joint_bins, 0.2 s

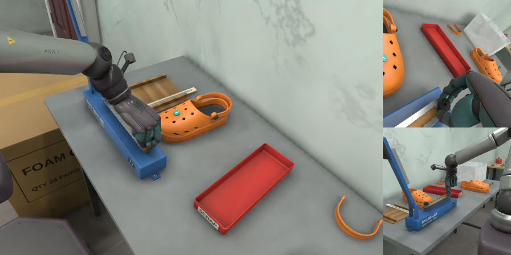R joints 82 32 76 116 -79 60 98, 448 -219 910, -1 0 -100, 42 -91 0, 19, tips 15 29 124, 24 62 126, 6 63 125, -10 40 60, -21 39 54. Torso joints 575. Camera 144 -644 1468, 54 47 -70, 73 -68 9

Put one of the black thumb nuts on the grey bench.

158 140 147 135 122 98 75 9 128 130 127 128 127 127 128 126 127 128 129 127 128 128 127 128
